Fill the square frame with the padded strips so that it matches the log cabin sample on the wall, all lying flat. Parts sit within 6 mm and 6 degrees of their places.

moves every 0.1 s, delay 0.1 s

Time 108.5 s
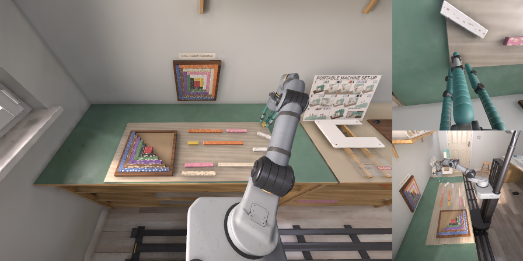C551 R617670407500600500425500434040e592585354 E500550

R500503500
R500501500
hold
hold
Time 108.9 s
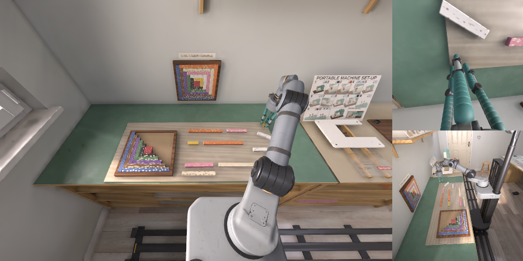C551 R617671407500600500425500434027e592586354 E500550

hold
hold
R500500500500500500492
R500499500
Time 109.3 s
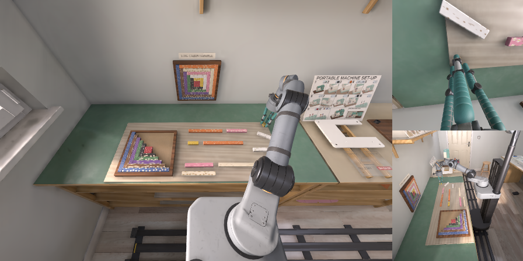C551 R617671407500600500425500434026e592586354 E500550

R500490500
R499482500
R493479498500498500500
R485481496500496500500
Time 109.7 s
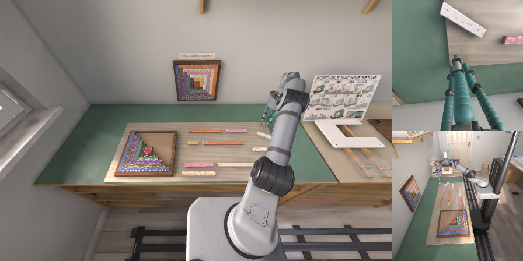C551 R617666407500600500425500434026e592584354 E500550

R471485493499493500500e485474490
R458489490499490500500
R448493487500488500500
R442496485500488500500
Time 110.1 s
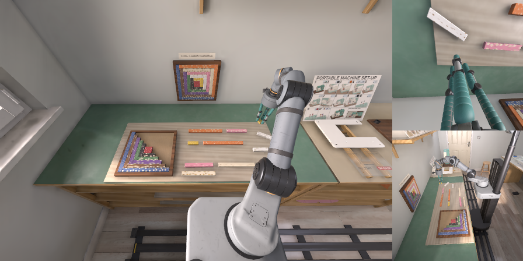C551 R602660404500600500434500425026e585573350 E500550

R441499485499488500500
R441500485499487500500
R441500485499487501500
R440500485499487501500
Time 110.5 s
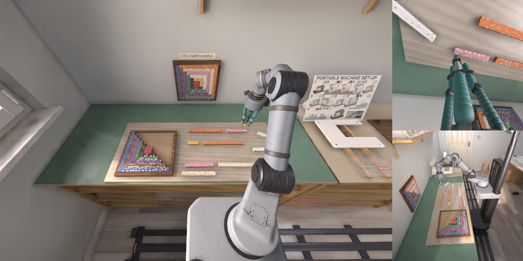C551 R577659398501600501449501414026e571561344 E500550

R441500485499487500500
R442500486499488500500
R441500486499488501500
R440500486499487501500
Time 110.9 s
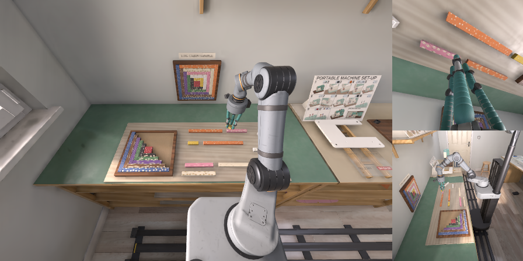C551 R551659392501600500466501406026e557556341 E500550

R441500486500487500500e471498494
R442500486500487500500
R442500486500487501500
R441500486499487501500
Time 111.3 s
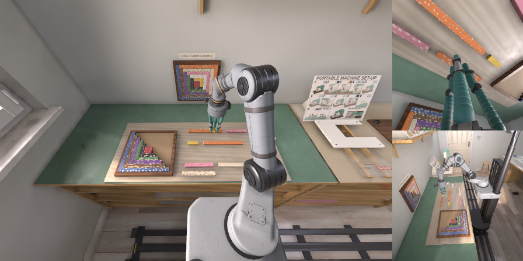C551 R525659386501600501485501401026e543554338 E500550

R441500487499487500500
R441500487500487500500
R442500486500488501500
R440500486500487501500
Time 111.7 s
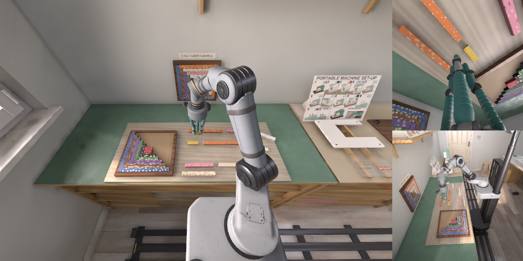C551 R499659380501600500505500400026e528555337 E500550

R441500486500487500500
R440500486500487500500
R441500487500488501500
R441500487500487501500
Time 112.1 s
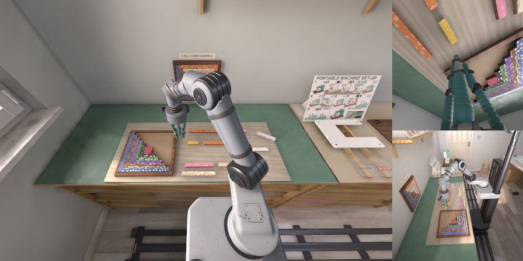C551 R473659374501600500524500403026e512558335 E500550

R441501487501487501500
R441502487501488501500
R446503488500489501500
R453504489500489501500
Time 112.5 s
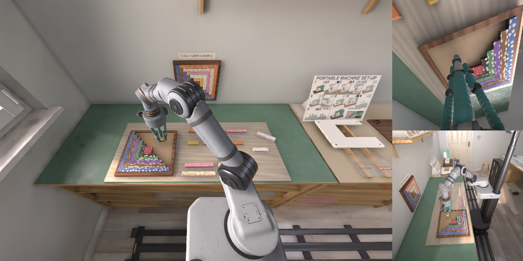C551 R448660368501600500541500409026e494565334 E500550

R466505492501492501500
R479505495501496501500
R491503499500498501500
hold
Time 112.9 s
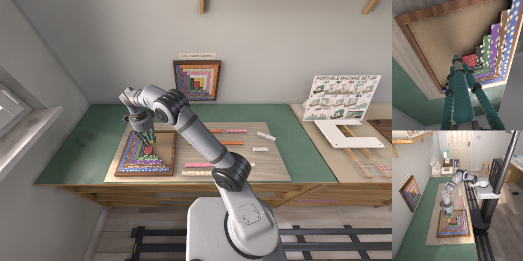C551 R435662365500600501550500414026e482571332 E500550

hold
hold
R500506499500501500500
R501512499500502500500
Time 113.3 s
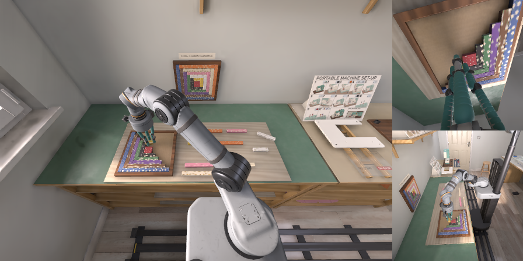C551 R435662365500600500551500414026e481571332 E500550

R500512499
R499509498
R497504496
R496501495
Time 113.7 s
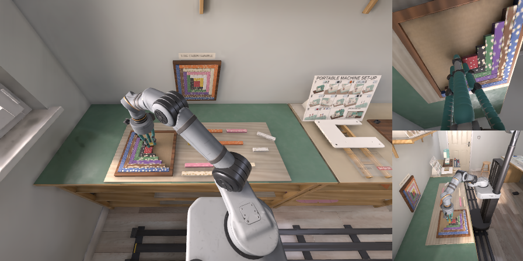C551 R435667364500600500549500413026e481573332 E500550

R496500497
hold
hold
hold
R500500499500500500514
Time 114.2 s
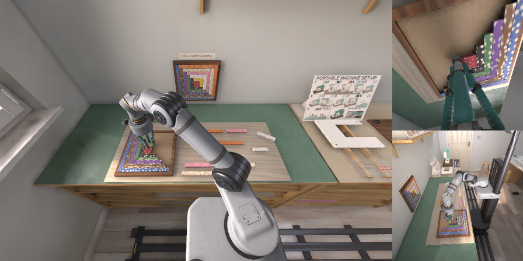C551 R433667363500600500549500413026e480573332 E500550

hold
hold
hold
hold
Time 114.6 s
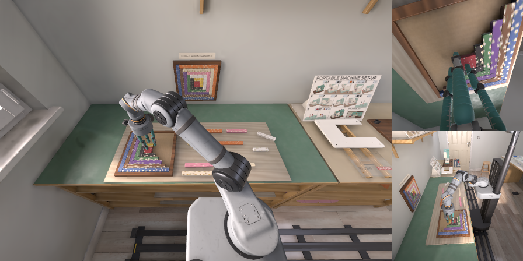C551 R433667363500600501549500413040e480573332 E500550

hold
R500497501
R500490501
R503488501500498500508
R508492501500494500500
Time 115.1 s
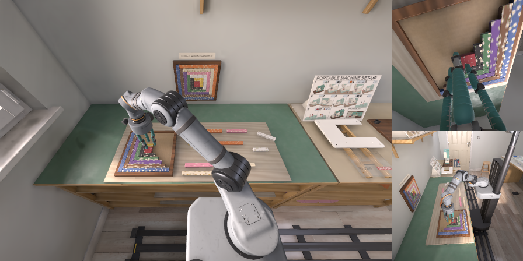C551 R433664363500600500550501413040e480572331 E500550

R518497503500487500500
R529498505500478500500
R538499506499471500500
R544499507499468500500
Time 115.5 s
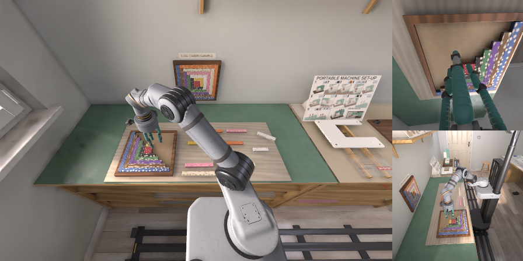C551 R443663365500600501570501428048e487568332 E500550

R547500508500467500500
R548500507500466500500
R548500507499466500500e537491503
R548500508499466500500
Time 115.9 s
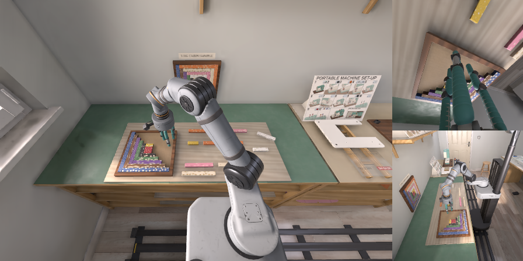C551 R463663368500600501596501471048e501562333 E500550

R548500508499466500500
R547501507500466500500
R545503507500468500500
R541504507500471500500
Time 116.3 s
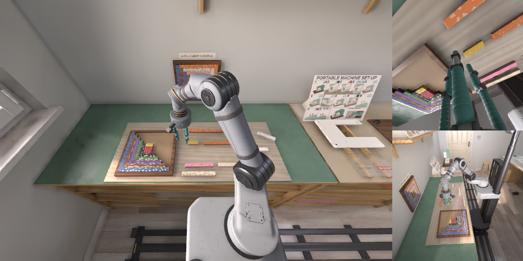C551 R481663371499600501599501515048e517558334 E500550

R533505506500477499500
R522506503499484499500
R511504501499491499500
hold
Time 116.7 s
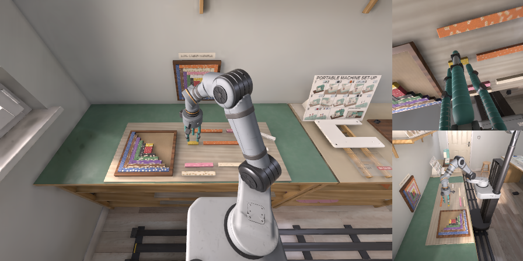C551 R496665373500600500587501550048e526557335 E500550

hold
hold
hold
R499504493
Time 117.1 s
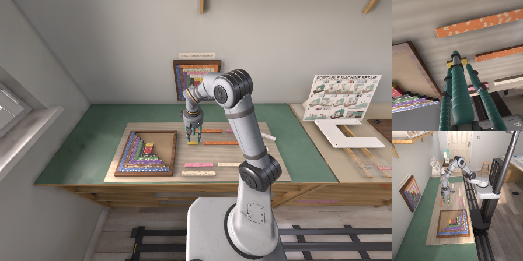C551 R497665373500600500586500551048e526557335 E500550

R498508486500501500500
R498510487
R499509493
R500508497
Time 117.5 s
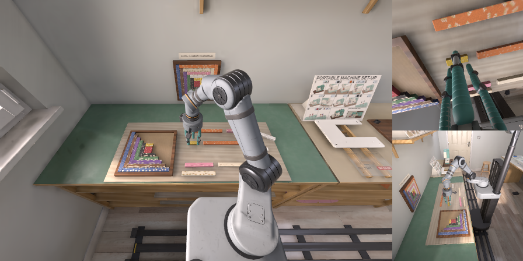C551 R496668369500600500586500550048e525557334 E500550

R500506500500500500480
R500503500
hold
hold
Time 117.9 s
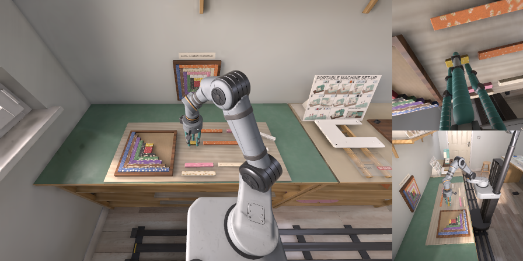C551 R496671368500600500586500550036e524558334 E500550

hold
hold
hold
R500500500500500500492
hold
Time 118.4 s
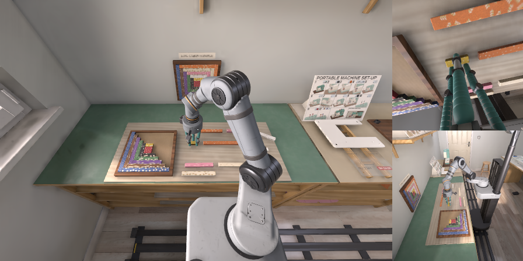C551 R496671369500600500586500550032e524557334 E500550

hold
R500499500
R500491500
R499482500
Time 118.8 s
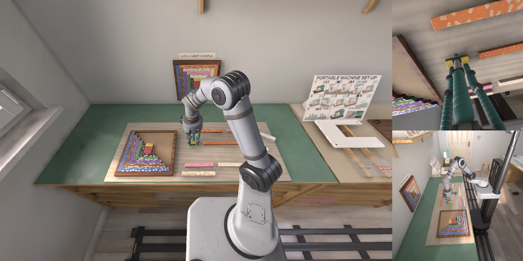C551 R496670368500600500586500550032e524557334 E500550

R496480499500496500500
R490482498500491500500
R480486497500482500500
R471489495500474500500
